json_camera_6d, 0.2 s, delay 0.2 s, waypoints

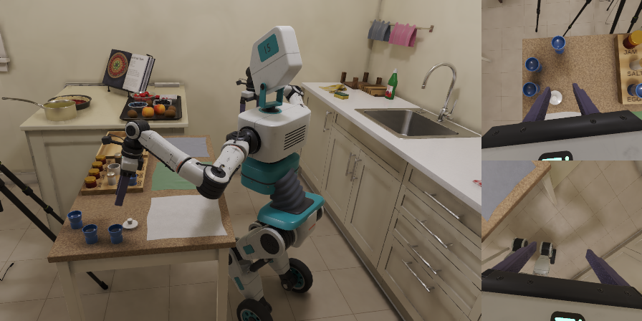R 53 -229 1859, -4 90 44, 63 -31 71, 128. L -422 127 1156, -35 88 33, -28 -43 86, 57. Base. Camera 744, 4 -90 -44
{"right": {"position": [0.053, -0.229, 1.859], "rotation": [-0.773, -0.308, 0.555, 0.633, -0.312, 0.708], "gripper": 0.128}, "left": {"position": [-0.422, 0.127, 1.156], "rotation": [-0.894, -0.207, -0.397, -0.280, -0.433, 0.857], "gripper": 0.057}, "base": [0.000, 0.000, 0.000]}

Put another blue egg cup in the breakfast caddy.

{"right": {"position": [0.053, -0.229, 1.859], "rotation": [-0.773, -0.308, 0.555, 0.633, -0.313, 0.708], "gripper": 0.128}, "left": {"position": [-0.411, 0.163, 1.086], "rotation": [-0.875, -0.198, -0.442, -0.330, -0.424, 0.843], "gripper": 0.062}, "base": [0.000, 0.000, 0.000]}
